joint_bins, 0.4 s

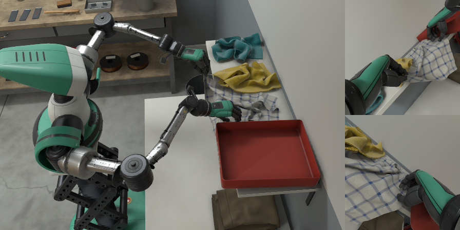R joints 98 30 -91 90 39 -60 70, 651 -44 1200, 43 3 -90, 90 8 43, 18, tips 15 32 123, 21 65 125, 4 65 125, -12 66 121, -28 67 109. L joints 126 69 -122 109 73 -21 30, 579 212 1230, 48 -23 -84, -75 38 -54, 0, tips 16 -43 124, 24 -51 126, 6 -47 125, -12 -47 122, -28 -49 109. Torso joints 363. Base. Camera 410 -938 2241, 0 67 -74, 100 -7 -6

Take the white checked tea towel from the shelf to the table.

128 128 128 127 128 128 128 87 128 126 128 128 128 128 128 128 128 128 128 128 128 128 128 128 128 128 128 128 128 128 1 128 128 128 128 128 128 128 128 128 128 128 128 128 128 128 128 128 128 128
